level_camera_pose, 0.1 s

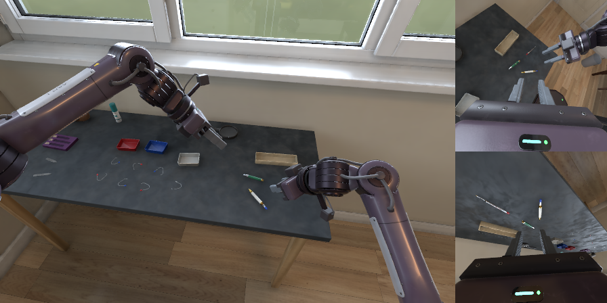R 156 560 403, -34 80 49, -83 0 -56, 36. L -24 429 455, 64 77 -2, 31 -28 -91, 30. Camera 676, 0 72 70, 100 0 0
R539640351466580549417500444036 L494607364564577498531472409030

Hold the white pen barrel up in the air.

done
